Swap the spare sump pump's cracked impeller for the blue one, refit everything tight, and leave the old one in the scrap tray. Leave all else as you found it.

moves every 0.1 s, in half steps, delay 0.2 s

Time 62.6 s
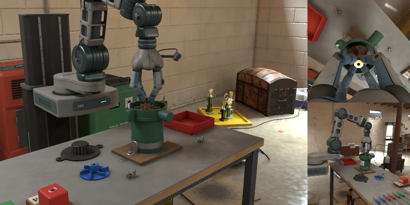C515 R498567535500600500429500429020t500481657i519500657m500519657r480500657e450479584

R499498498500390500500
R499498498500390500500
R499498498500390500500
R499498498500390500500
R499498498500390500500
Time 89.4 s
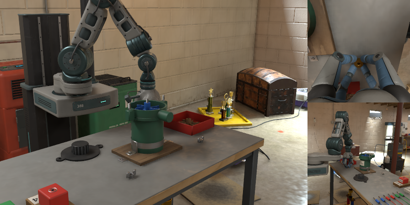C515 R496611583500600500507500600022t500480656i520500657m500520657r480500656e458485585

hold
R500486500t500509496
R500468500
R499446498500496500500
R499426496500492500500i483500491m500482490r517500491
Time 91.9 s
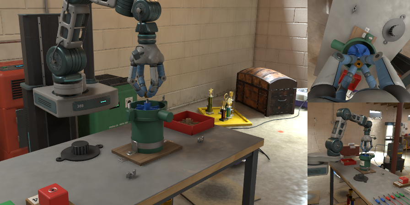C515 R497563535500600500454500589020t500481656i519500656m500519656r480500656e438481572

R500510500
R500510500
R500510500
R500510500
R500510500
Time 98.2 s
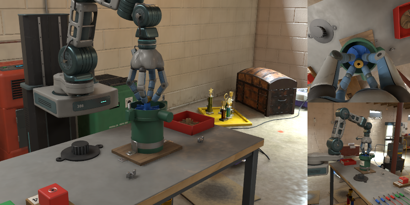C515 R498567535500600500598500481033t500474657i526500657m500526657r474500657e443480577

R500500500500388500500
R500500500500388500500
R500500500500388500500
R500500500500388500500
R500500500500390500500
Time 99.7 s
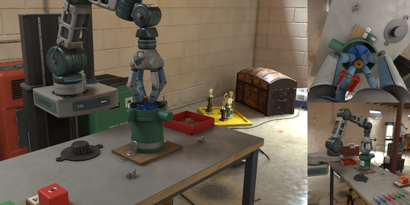C515 R497567535500600501451499587033t500474657i526500657m500526657r474500657e439482572

Ri495500500m500495500r504500500
Rt500504500i495500500m500495500r505500500
Rt500501499i497500499m500498499r502500499
Rt500506497i489500495m500491496r511500495
Rt500511494i482500490m500484491r518500491
Rt500515493i478500488m500480489r522500488
R498500501500508500500t500514493
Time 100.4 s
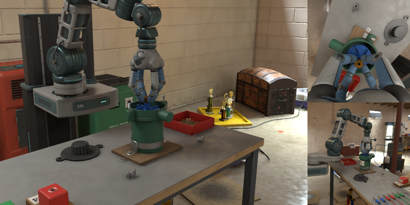C515 R498567535500600501451499587022t500480657i520500658m500521657r480500658e439482572

R498500501500544500500
R500500500500582500500
R500500500498600501500
R500500500498604501500
R500500500500604500500
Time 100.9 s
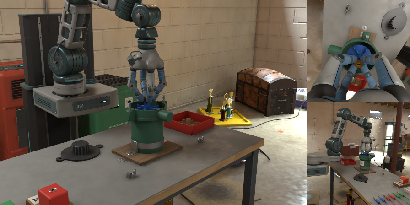C515 R497567535500600501480500598020t500481657i519500657m500520657r481500657e439481572

R500498500500604500500
R500500500500604500500
R501500502500604500500
R501498502500604500500
R500500500500604500500
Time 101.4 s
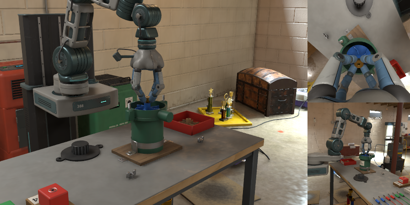C515 R497567535500600500569500572020t500481657i519500657m500520657r481500657e441480574

R500500500500604500500e504498502
R500500500500606500500
R500500500502606499500
R500498500500604500500
R502500499500604500500
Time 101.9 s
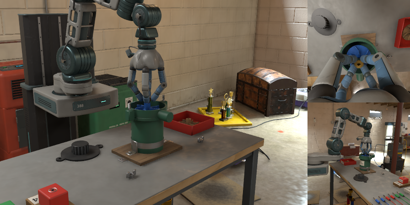C515 R497567535500600500599500484020t500481657i519500657m500520657r481500657e442480576

R502500499500604500500
R500498500500604500500
R502500499500604500500
R502500499500604500500
R500500500500604500500
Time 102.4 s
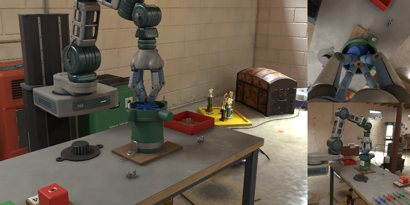C515 R497567535500600500543500409020t500481657i519500657m500520657r481500657e445479579

R500500500500604500500
R500498500500604500500
R500500500500604500500
R500500500500604500500
R500498500500606500500i479499488r521499488
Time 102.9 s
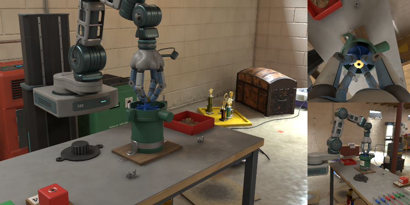C515 R498567535500600500450500414020t500481657i519500657m500520657r481500657e449479583

R500500500500606500500i479499488r521499488
R500500500498604501500i479499488r521499488
R500498500498596501500i479499489r521499489
R500500500500560500500i479499489r521499489
R500500500500522500500i479499489r521499489
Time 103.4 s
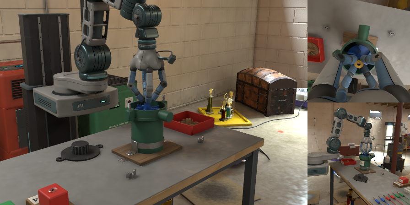C515 R498567535500600500400500493020t500481657i519500657m500520657r481500657e452479586

Ri479498488r521498489
R500498500500500500500i479498489r521498489
Ri479498489r521498489
Ri479498488r521498488
Rt500510495i484499492m500486493r516499492
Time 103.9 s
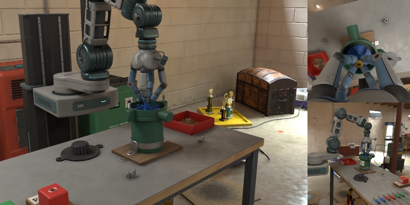C515 R498567535500600500402500520020t500481657i519500657m500520657r481500657e453479587

R500500500500498500500t500503499i494500498m500495498r506500498
R500500500500488500500t500499500i501500500m500501500r499500500
R500500500500450500500t500497500i503500500m500503500r497500500
R500500500500410500500t500495500i505500500m500505500r495500500
R498500501500392500500t500494500i506500500m500506500r494500500e480500483
R497500500500388500500r496500500
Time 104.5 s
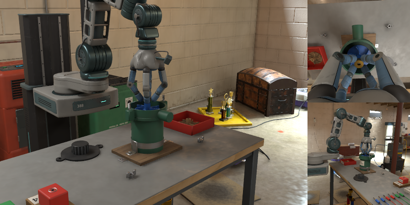C515 R498567535500600500400500495025t500479657i522500658m500523657r478500658e453479587

R499500498500388500500i502500500m500501500
R502500499500388500500
R500500500500388500500
R500500500502388499500
R500498500502388499500
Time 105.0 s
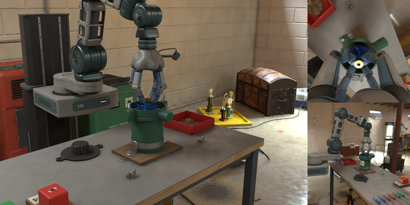C515 R498567535500600500454500411034t500474657i527500658m500527657r474500658e448479583

R500500500500388500500
R500500500500388500500
R500500500500390500500
R500500500500390500500
R500500500500388500500
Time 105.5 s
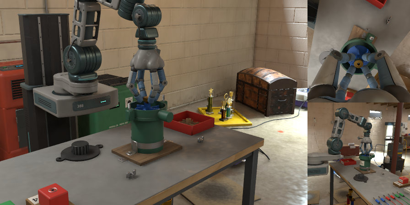C515 R498567535500600500553500415034t500473657i527500658m500526657r474500658e445479579

R500500500500388500500
R500500500500388500500
R500500500500388500500
R500500500500388500500
R500500500500390500500
